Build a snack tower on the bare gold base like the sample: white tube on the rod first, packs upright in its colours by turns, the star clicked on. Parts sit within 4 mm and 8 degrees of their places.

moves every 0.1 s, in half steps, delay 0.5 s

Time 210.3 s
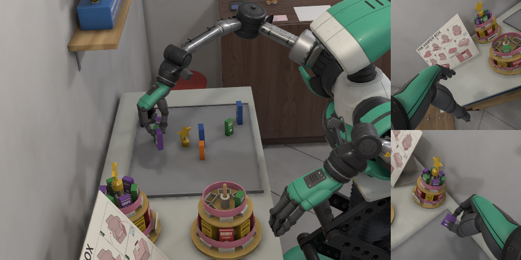C535 R461700541508598481411499454005t519532625i518560625m506544575r490540566l478539560e533657627 L543687434500600500599500514096t515512623i521394624m504394625r487393622l472396602e640677418

R567478389498446499500e477512407
R569484390498446499500e484512398
R569492390498446499500e493514391
R566506393500450500500e501518385
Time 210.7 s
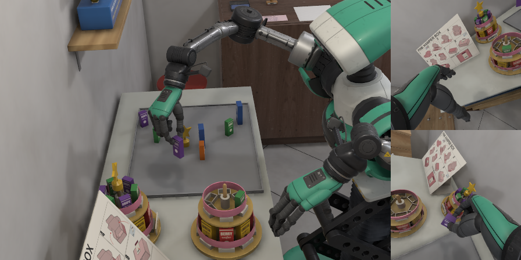C535 R475692519516598486435499424005t519532625i518560625m506544575r490540566l478539560e528656615 L543687434500600500599500514096t515512623i521394624m504394625r487393622l472396602e640677418

R553528412500460500500e504528407
R538550439500470500500e504532436
R520560471498484499500e498528474
R507556492e494526500
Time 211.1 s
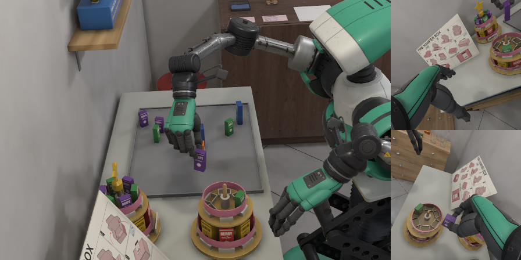C535 R490687496520598493469499405005t519532625i518560625m506544575r490540566l478539560e524657596 L543687434500600500599500514096t515512623i521394624m504394625r487393622l472396602e640677418

R499536502
hold
hold
hold
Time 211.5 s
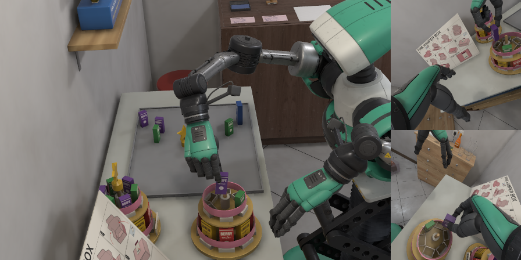C535 R502693478521598500500500400005t519532625i518560625m506544575r490540566l478539560e525663576 L543688434500600500599500514096t515512623i521394624m504394625r487393622l472396602e640677418

R499502502499500491500
R497504503499498483500
R497506503500498485500
R498504499
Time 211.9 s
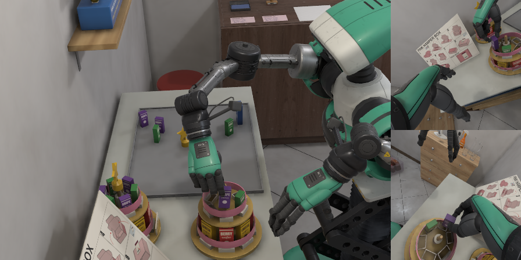C535 R502701477522598500502499400005t519532625i518560625m506544575r490540566l478539560e524666576 L543687434500600500599500514096t515512623i521394624m504394625r487393622l472396602e640677418

R501508498
R502516501
R502522501
R501522498
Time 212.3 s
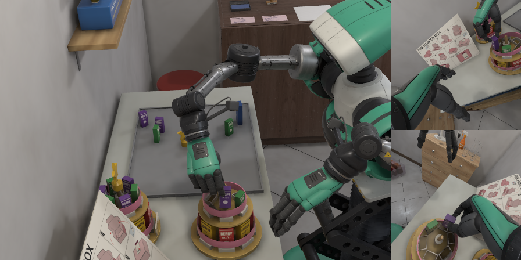C535 R502701477527596499502499400005t519532625i518560625m506544575r490540566l478539560e524668575 L543687434500600500599500514096t515512623i521394624m504394625r487393622l472396602e640677418

R499516497
R501512498
R500508500
R502506501
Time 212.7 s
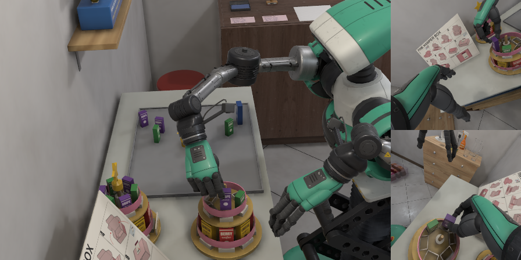C535 R502703477530595500503499400005t519532625i518560625m506544575r490540566l478539560e524670574 L543687434500600500599500514096t515512623i521394624m504394625r487393622l472396602e640677418

R499506502
R500508500
R500506500
hold
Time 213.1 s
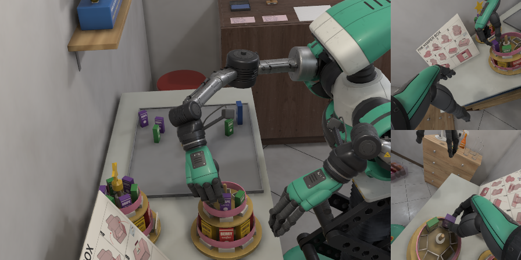C535 R502707476530595500503499400005t519532625i518560625m506544575r490540566l478539560e523672574 L543687434500600500599500514096t515512623i521394624m504394625r487393622l472396602e640677418

hold
R500496500
R502490501
R502490501500498500500
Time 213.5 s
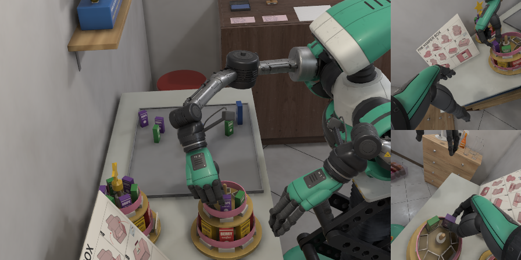C535 R502708477530595500502499400005t520532625i518559625m506544575r490540566l478539560e523673574 L543687434500600500599500514096t515512623i521394624m504394625r487393622l472396602e640677418

R501492503
R502496501500498500500
hold
hold
R501500503
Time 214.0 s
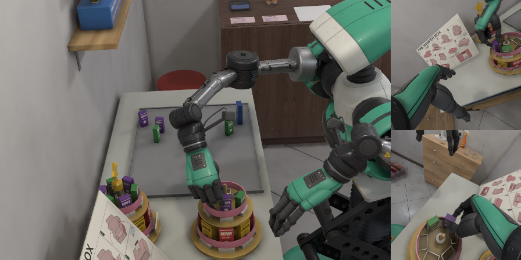C535 R502708477530595500503499400005t520532625i518559625m506544575r490540566l478539560e523672574 L543687434500600500599500514096t515512623i521394624m504394625r487393622l472396602e640677418

hold
R501502503
R502502501
R500504500
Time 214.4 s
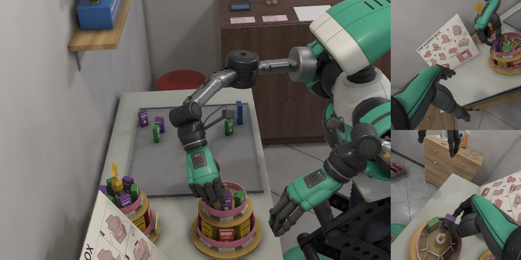C535 R502707477530595500504499400005t520532625i518559625m506544575r490540566l478539560e523672574 L543687434500600500599500514096t515512623i521394624m504394625r487393622l472396602e640677418

R500504500
R500504500
R500504500
hold
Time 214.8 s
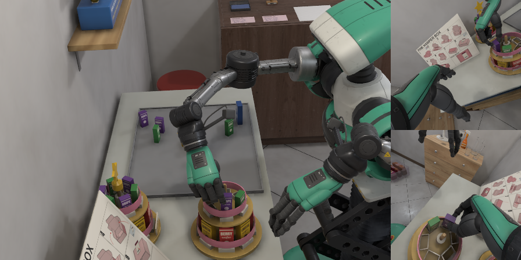C535 R503708477530595500504499400005t520532625i518559625m506544575r490540566l478539560e523672574 L543687434500600500599500514096t515512623i521394624m504394625r487393622l472396602e640677418

hold
hold
R502506501
R502512501e499498502
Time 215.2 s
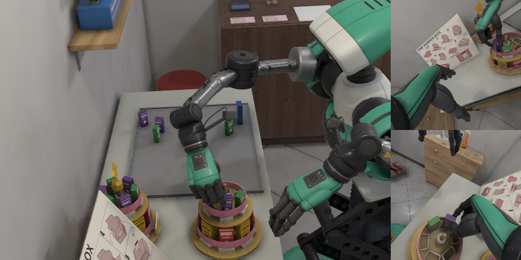C535 R503708477530595500504499400005t520532625i518559625m506544575r490540566l478539560e523673574 L543687434500600500599500514096t515512623i521394624m504394625r487393622l472396602e640677418

R499512502
R499508502
hold
R500502500
hold
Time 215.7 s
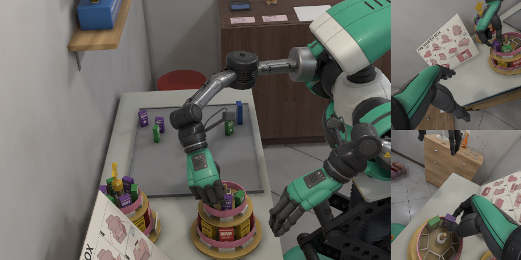C535 R503709477530595500504499400005t520532625i518559625m506544575r490540566l478539560e523673575 L543687434500600500599500514096t515512623i521394624m504394625r487393622l472396602e640677418

hold
hold
R500498500500504500500
R497498501500508500500
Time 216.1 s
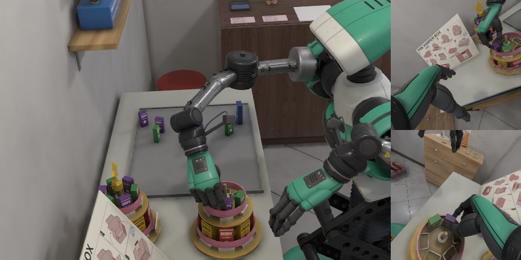C535 R503711477530595500504499400005t520532625i518559625m506544575r490540566l478539560e523673575 L543687434500600500599500514096t515512623i521394624m504394625r487393622l472396602e640677418

R495498503500508500500
R497498503500508500500
hold
hold
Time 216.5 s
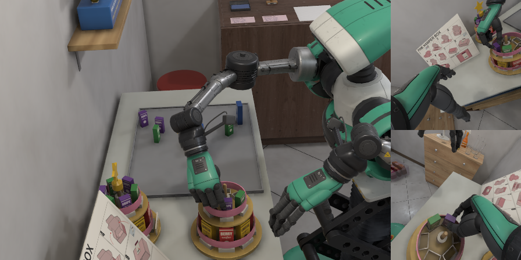C535 R502711477530595500504499400005t520532625i518559625m506544575r490540566l478539560e523673575 L543687434500600500599500514096t515512623i521394624m504394625r487393622l472396602e640677418

R500500500
hold
Rt499502499i500498499
Rt500501500i500499500
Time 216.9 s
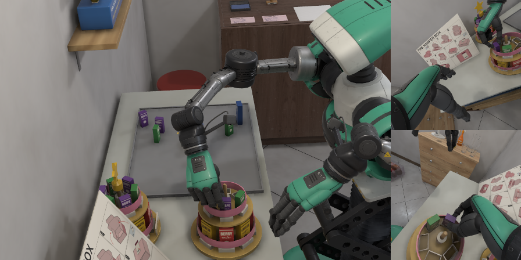C535 R502711477530595498498499400005t520532625i518559625m506544575r490540566l478539560e523673577 L543687434500600500599500514096t515512623i521394624m504394625r487393622l472396602e640677418

Rt500499500i500501500
Ri500501500
Rt500498500i500502500
Rt500497500i500503500
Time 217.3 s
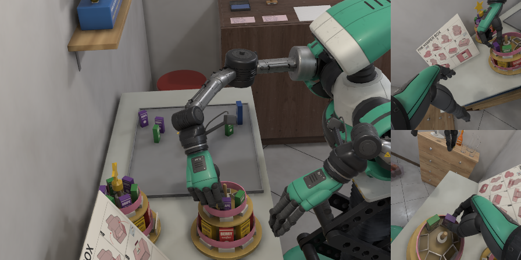C535 R502711477530595498498499400005t520532625i518559625m506544575r490540566l478539560e523673577 L543687434500600500599500514096t515512623i521394624m504394625r487393622l472396602e640677418

R499498502t500493499i500506500
Rt498492499i499509500
Rt497495499i498507500
Rt497498500
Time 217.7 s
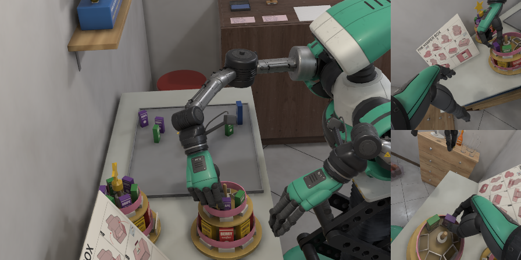C535 R502711477530595498498499400007t519530625i518560625m506544575r490540566l478539560e523673577 L543687434500600500599500514096t515512623i521394624m504394625r487393622l472396602e640677418

Rt498500500
hold
hold
R501496503t499500500i499501501
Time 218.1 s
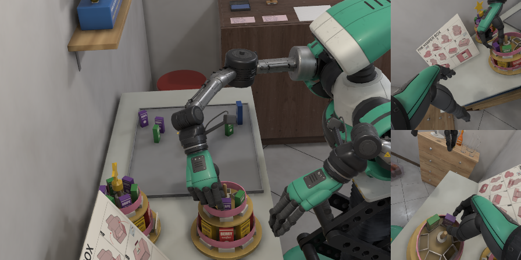C535 R502711477530595498498499400018t518523625i517568625m506544575r490540566l478539560e523673577 L543687434500600500599500514096t515512623i521394624m504394625r487393622l472396602e640677418

R501490503
R501470503
R498450506500504500500
R490446530499514502500
R479456565501524504500e495462580
R468472599500536506500e500462620
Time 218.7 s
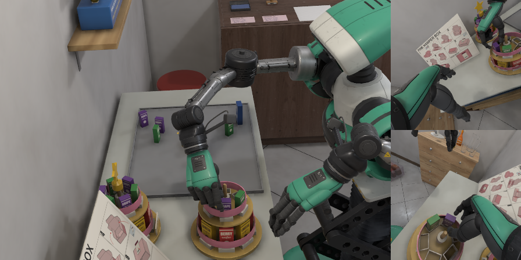C535 R502711478530595498498499400020t515522624i515571625m506544575r490540566l478539560e523673577 L543687434500600500599500514096t515512623i521394624m504394625r487393622l472396602e640677418

R462486618502544507500e511462631
R461496624502548507500
R461500624505548506500
R461502622505548506500e539480607
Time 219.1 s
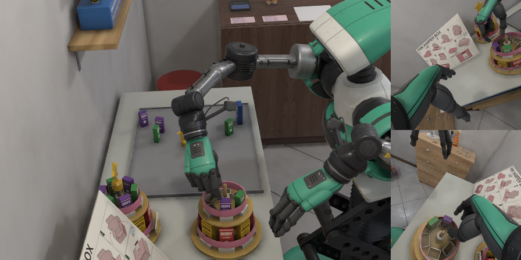C535 R500702482528596497491499400020t515522625i515572626m506544574r490540566l478539560e522669580 L543688434500600500599500514096t515512623i521394624m504394625r487393622l472396602e640677418

R461506622505548506500e545480596
R461510624506548506500e548486587
R459508621506548506500e551486577
R459516621507548504500
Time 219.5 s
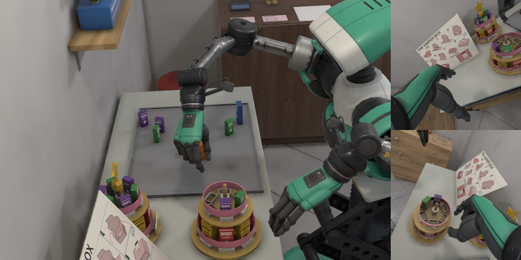C535 R492699505521597489460498408020t515522625i515572626m506544574r490540566l478539560e524661606 L543687434500600500599500514096t515512623i521394624m504394625r487393622l472396602e640677418

R459514621509548505500
R459518621510548503500
R460518619510548503500e539508544
R460522619510548503500e535508536
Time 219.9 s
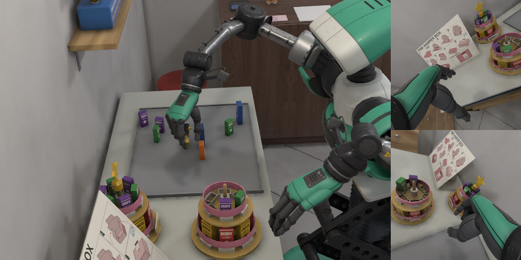C535 R483701531512598486431498428020t515522625i515572626m506544574r490540566l478539560e533658628 L543687434500600500599500514096t515512623i521394624m504394625r487393622l472396602e640677418

R458522619510548503500e532506531
R458526619510548501500
R458528619510548501500
R459536617509546499500
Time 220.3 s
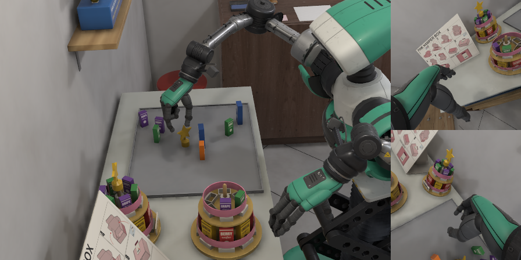C535 R474704556505599487410499456020t515522625i515572626m506544574r490540566l478539560e543659641 L543687434500600500599500514096t515512623i521394624m504394625r487393622l472396602e640677418

R459540615509546499500e506512508
R461550609509544499500e499508502
R465554596508540501500e492518499
R477558566506526500500e491528501
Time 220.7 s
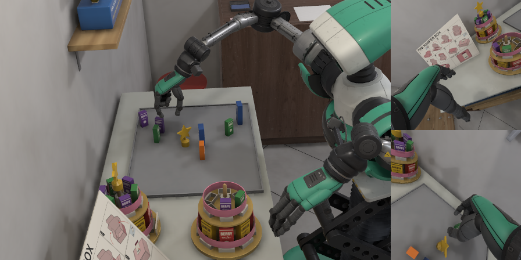C535 R465709581500600492401499489020t515522625i515572626m506544574r490540566l478539560e550661648 L543687434500600500599500514096t515512623i521394624m504394625r487393622l472396602e640677418

R486552538504514499500e491526501
R495532515e494512498
R499510504502502501500
hold
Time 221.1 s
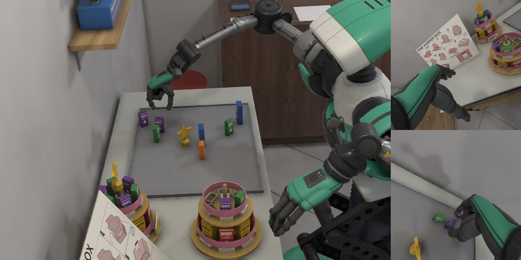C535 R457718605499600497402500522020t515522625i515572626m506544574r490540566l478539560e551664651 L543687434500600500599500514096t515512623i521394624m504394625r487393622l472396602e640677418

R501498498
hold
hold
R500506500
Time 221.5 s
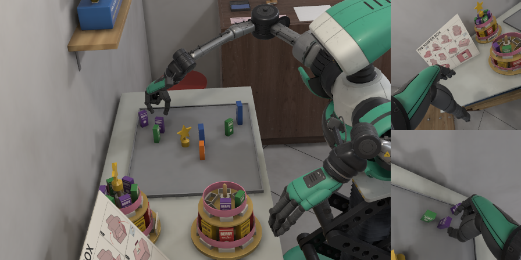C535 R454727612500600499405500531020t515522625i515572626m506544574r490540566l478539560e550669651 L543687434500600500599500514096t515512623i521394624m504394625r487393622l472396602e640677418

R501512498
R500518500
R500520500
R500522500
R500522500
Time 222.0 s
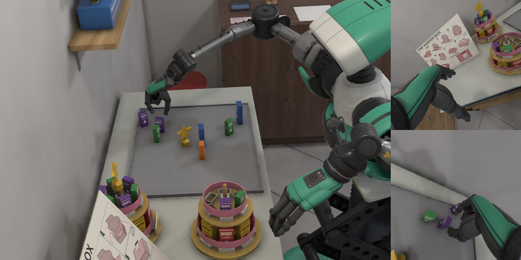C535 R454727612499600500405499531020t515522625i515572626m506544574r490540566l478539560e550668651 L543687434500600500599500514096t515512623i521394624m504394625r487393622l472396602e640677418

R500518500
R500512500
R500506500
hold
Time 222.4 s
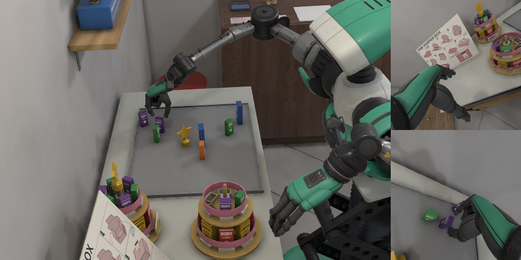C535 R454731612499600500405499531020t515522625i515572626m506544574r490540566l478539560e549669651 L543687434500600500599500514096t515512623i521394624m504394625r487393622l472396602e640677418

hold
hold
Rt503506500i501498500
Ri502495499
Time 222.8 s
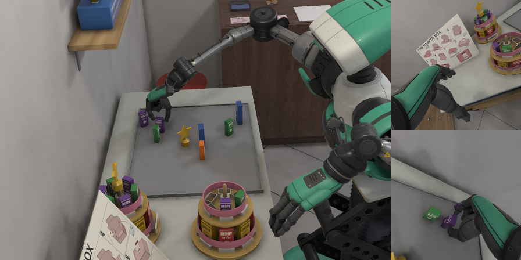C535 R454734612499600500405499531020t515522625i515572626m506544574r490540566l478539560e549670650 L543687434500600500599500514096t515512623i521394624m504394625r487393622l472396602e640677418

Rt503505500
Ri502495499
Rt501502500i501495499
Rt501504499i501495499
Rt501506499i501495499
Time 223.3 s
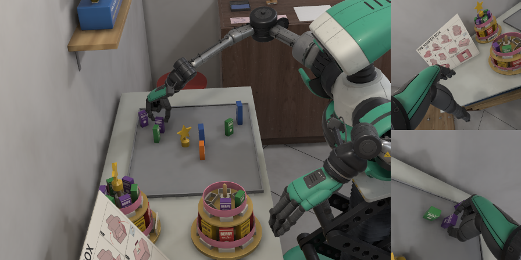C535 R454735612499600500405499531017t516525625i516571626m506544574r490540566l478539560e549670650 L543687434500600500599500514096t515512623i521394624m504394625r487393622l472396602e640677418

Rt501507499
Rt502508499i501495499
hold
hold
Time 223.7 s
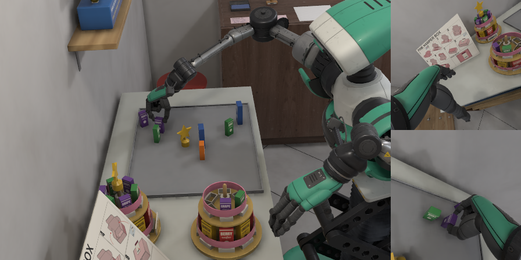C535 R454735612499600500405499531014t518527625i518567625m506544574r490540566l478539560e549670650 L543687434500600500599500514096t515512623i521394624m504394625r487393622l472396602e640677418

hold
R500472500
R501444496
R506412481498494499500
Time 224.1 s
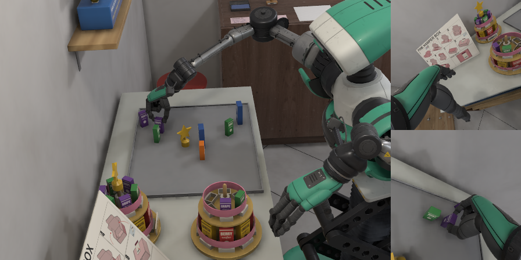C535 R454735612499600500405499531012t520528625i519567625m506544574r490540566l478539560e549670650 L543687434500600500599500514096t515512623i521394624m504394625r487393622l472396602e640677418

R515400461498486499500e509470499
R523402434500478500500e502464492
R530418411500470500500e495470488
R535434396501464498500e489470482
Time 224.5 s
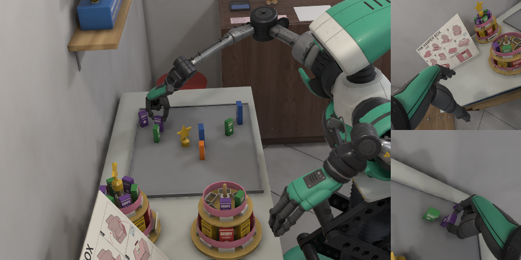C535 R453731612499600500405499531012t520529625i519567625m506544574r490540566l478539560e549670650 L543687434500600500599500514096t515512623i521394624m504394625r487393622l472396602e640677418

R537446390501462498500
R538456386500462500500
R539462384500462500500
R540470382498460499500e476474465
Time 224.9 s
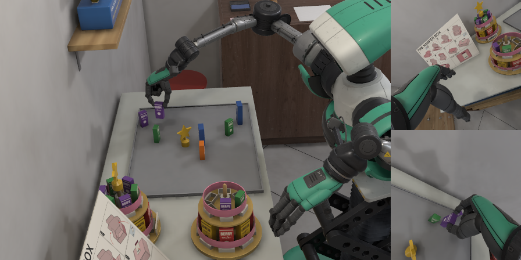C535 R457712602499600499402499520012t520529625i519567625m506544575r490540566l478539560e550665650 L543687434500600500599500514096t515512623i521394624m504394625r487393622l472396602e640677418

R540474381498460499500e475472460
R540476381500460500500e469476452
R541480379501460498500e466480447
R541484379499460497500e466482443
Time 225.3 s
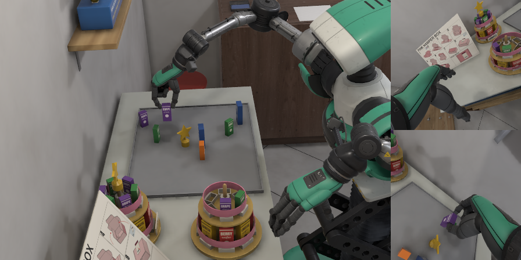C535 R466701579499600500400499493012t520529625i519567625m506544575r490540566l478539560e548659646 L543687434500600500599500514096t515512623i521394624m504394625r487393622l472396602e640677418

R541488379498460499500e467484439
R540492381498460499500e468486435
R541496379498458499500
R541498379498458499500
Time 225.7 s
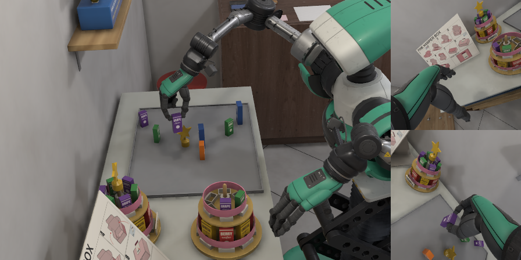C535 R474696554500600500407500464012t520529625i519567625m506544575r490540566l478539560e542654637 L543687434500600500599500514096t515512623i521394624m504394625r487393622l472396602e640677418

R541504379500460500500
R540510382500462500500e473506414
R537516390498464499500e478510417
R528526419497472501500e484514438
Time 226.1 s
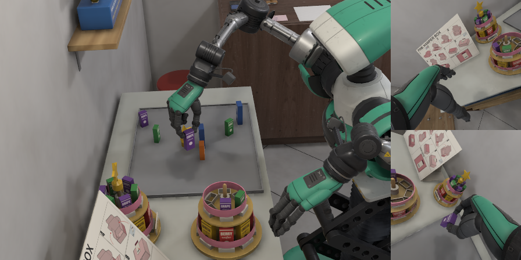C535 R483694528501600501421501439012t520529625i519567625m506544575r490540566l478539560e535650624 L543687434500600500599500514096t515512623i521394624m504394625r487393622l472396602e640677418

R518532451497482501500
R506524481
hold
hold
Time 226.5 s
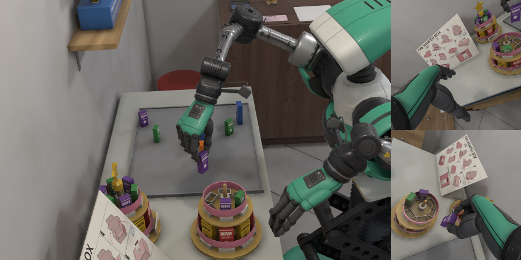C535 R492695503501600501442502419012t520529625i519567625m506544575r490540566l478539560e528651607 L543687434500600500599500514096t515512623i521394624m504394625r487393622l472396602e640677418

hold
R502504501500498500500
R502508501
R499514502501498498500
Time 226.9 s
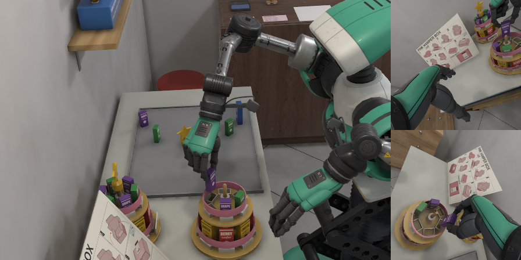C535 R495700494500600501452501412012t520529625i519567625m506544575r490540566l478539560e526654598 L543687434500600500599500514096t515512623i521394624m504394625r487393622l472396602e640677418

R499518502
R500520500
R502520501
R502518501
